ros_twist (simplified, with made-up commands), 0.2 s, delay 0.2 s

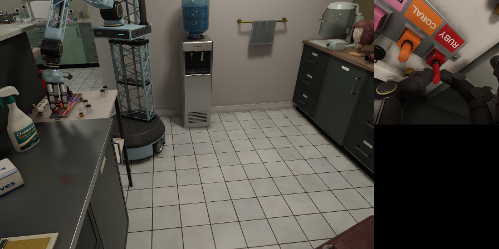R 918 232 941, 30 -3 -95, 35 93 8, 5, tips 0 -16 174, 30 96 176, 0 13 177, -30 95 176. Base. Camera 1719 1396 1486, -78 -37 -50, -41 91 -2

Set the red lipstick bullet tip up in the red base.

twist: {linear: {x: -0.003, y: -0.001, z: -0.034}, angular: {x: 0.00, y: 0.00, z: 0.00}}
gripper: {position: 0.000}
thumb: {thumb_x: 0.000, thumb_y: 0.000, thumb_z: 0.000}
index: {index_x: 0.000, index_y: 0.000, index_z: 0.000}
middle: {middle_x: 0.000, middle_y: 0.000, middle_z: 0.000}
ring: {ring_x: 0.000, ring_y: 0.000, ring_z: 0.000}
cmd_vel: {linear: {x: 0.000, y: 0.000}, angular: {z: 0.00}}
